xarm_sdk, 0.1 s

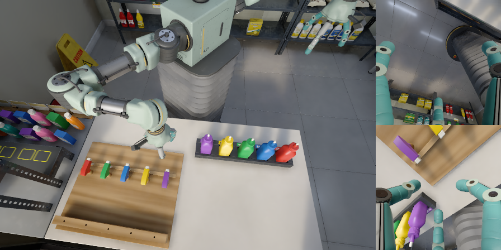R 250 -462 198, 0 1 -100, -79 61 1, 66, tips 0 -41 146, 35 21 146, -36 21 146. L 451 199 416, 0 0 -100, 0 -100 0, 142, tips 0 82 147, 71 -41 147, -71 -41 147. Base. Camera 526 -591 879, -34 34 -88, 72 69 -1
right.set_servo_cartesian([249.7, -462.4, 198.1, 179.6, 0.1, -127.6])
right.set_gripper_position(393)
right.move_thumb(0.0, -40.6, 146.2)
right.move_index(35.1, 20.5, 146.5)
right.move_middle(-35.7, 20.8, 146.0)
left.set_servo_cartesian([450.6, 199.3, 416.0, -179.9, 0.1, 0.0])
left.set_gripper_position(850)
left.move_thumb(0.0, 82.0, 146.6)
left.move_index(71.1, -41.0, 146.5)
left.move_middle(-71.1, -41.0, 146.5)
base.move(0.0, 0.0, 0.0)

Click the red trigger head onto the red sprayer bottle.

right.set_servo_cartesian([195.4, -533.0, 177.6, 180.0, 0.0, -109.6])
right.move_thumb(0.0, -40.7, 146.2)
right.move_index(35.2, 20.7, 146.4)
right.move_middle(-35.8, 21.0, 146.0)
left.set_servo_cartesian([450.4, 199.1, 416.1, -180.0, 0.1, 0.0])
base.move(0.1, 0.0, 0.0)
